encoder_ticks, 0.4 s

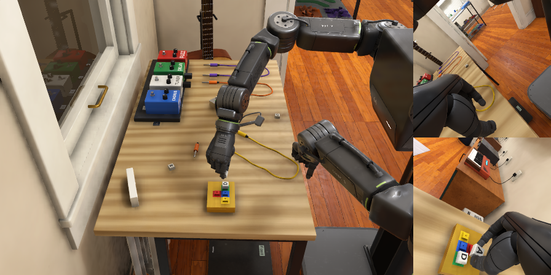R joints 95 9 -109 77 105 -37 -9, 543 106 86, 0 -1 -100, 33 94 -1, 7, tips 11 25 104, 13 51 105, 6 38 55, -8 36 48, -18 35 44. L joints 98 67 -104 136 108 -51 -34, 329 130 127, 0 0 -100, 8 100 0, 16, tips 12 -20 105, 13 -60 106, 5 -36 62, -9 -34 55, -18 -33 50. Torso joints 665. Base. Camera 552 836 801, 4 -78 -63, -100 -4 -1
3130,2153,807,2920,3241,1627,1948,7,11,25,104,13,51,105,6,38,55,-8,36,48,-18,35,44,3168,2814,865,3597,3272,1467,1657,16,12,-20,105,13,-60,106,5,-36,62,-9,-34,55,-18,-33,50,665,0,0,2048

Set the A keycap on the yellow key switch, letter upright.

3010,2039,931,2700,3343,1481,1569,0,12,33,102,14,43,102,6,38,54,-8,36,48,-17,34,45,3168,2813,865,3598,3271,1468,1658,16,13,-20,105,12,-60,106,5,-37,62,-9,-34,55,-17,-33,49,665,0,0,2048
